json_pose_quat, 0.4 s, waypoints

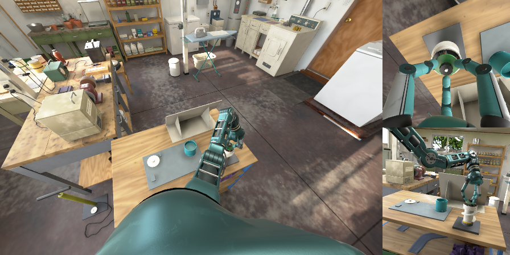R 446 -364 1023, 0 0 -100, 66 75 0, 40, tips 0 -28 153, 24 14 152, -24 14 152. Base. Camera 103 -20 1713, 60 -16 -78, -26 -97 0
{"arm": {"position": [0.446, -0.364, 1.023], "rotation": [0.001, 0.356, 0.935, 0.000], "gripper": 0.040, "thumb": [0.000, -0.028, 0.153], "index": [0.024, 0.014, 0.152], "middle": [-0.024, 0.014, 0.152]}, "base": [0.000, 0.000, 0.000]}

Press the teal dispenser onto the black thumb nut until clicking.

{"arm": {"position": [0.456, -0.342, 1.051], "rotation": [0.000, 0.327, 0.945, 0.000], "gripper": 0.067, "thumb": [0.000, -0.044, 0.153], "index": [0.038, 0.022, 0.152], "middle": [-0.039, 0.022, 0.153]}}
